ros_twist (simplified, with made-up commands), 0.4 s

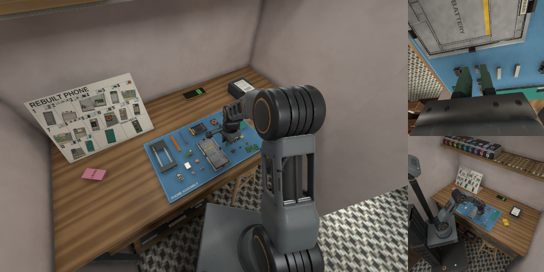R 482 142 53, 0 0 -100, 76 65 0, 20. Base. Head 10 53. Camera 13 179 696, 60 10 -80, 17 -99 0

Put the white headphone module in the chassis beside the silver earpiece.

twist: {linear: {x: -0.001, y: -0.001, z: -0.020}, angular: {x: 0.00, y: 0.00, z: 0.00}}
gripper: {position: 0.020}
cmd_vel: {linear: {x: 0.000, y: 0.000}, angular: {z: 0.000}}
head: {pan: 0.00, tilt: 0.00}
